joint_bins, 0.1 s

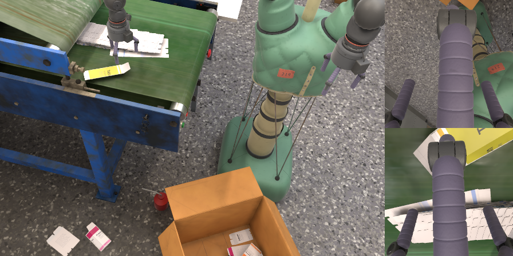R joints 64 25 15 76 -11 46 -87, 275 -712 1024, 0 1 -100, 49 -87 0, 102. L joints -26 21 10 93 -20 67 35, 488 26 1260, 0 0 -100, 0 -100 0, 102. Torso joints 374. Camera 1290 -288 1979, -60 -7 -80, -19 98 6

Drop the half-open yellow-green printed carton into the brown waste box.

126 133 127 124 127 129 131 255 128 128 128 128 128 128 128 255 128
